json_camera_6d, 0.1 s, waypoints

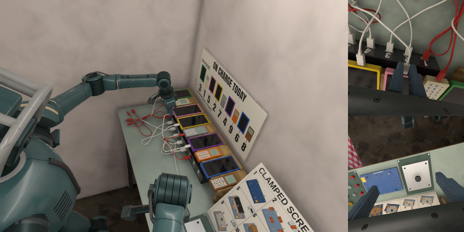R -21 294 566, -8 74 67, -33 -66 68, 110. L -18 -18 1161, 13 68 72, -34 -66 67, 11. Base. Camera 866, 9 -74 -67
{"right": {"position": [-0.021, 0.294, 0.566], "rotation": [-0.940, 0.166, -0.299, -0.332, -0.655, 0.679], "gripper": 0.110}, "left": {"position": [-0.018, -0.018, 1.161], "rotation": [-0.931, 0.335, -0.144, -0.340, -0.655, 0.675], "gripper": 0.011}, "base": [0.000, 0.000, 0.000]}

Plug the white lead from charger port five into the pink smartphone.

{"right": {"position": [-0.019, 0.294, 0.567], "rotation": [-0.939, 0.164, -0.301, -0.332, -0.655, 0.679], "gripper": 0.110}, "left": {"position": [-0.011, -0.019, 1.164], "rotation": [-0.928, 0.350, -0.127, -0.340, -0.657, 0.673], "gripper": 0.000}, "base": [0.000, 0.000, 0.000]}
